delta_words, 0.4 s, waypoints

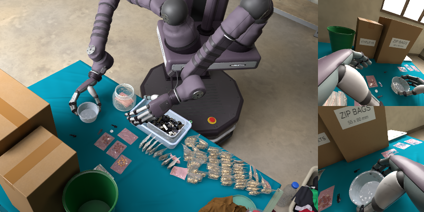R -211 1173 947, 23 64 -73, -95 0 -30, 82, tips 15 -5 140, 21 93 141, 4 92 141, -13 88 136, -28 91 121. L 8 1026 870, -69 63 35, 51 8 86, 114, tips 15 24 137, 21 -109 141, 4 -109 140, -13 -110 136, -28 -111 118. Camera 1210, 7 76 65, 100 -9 0

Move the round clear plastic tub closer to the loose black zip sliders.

R right 0 close 15t500510501i500491500m500497500r500500500l500500500 L left 18 down 8 away 10 tipaway 3 cw 5 tipright 3m500500500r500500500
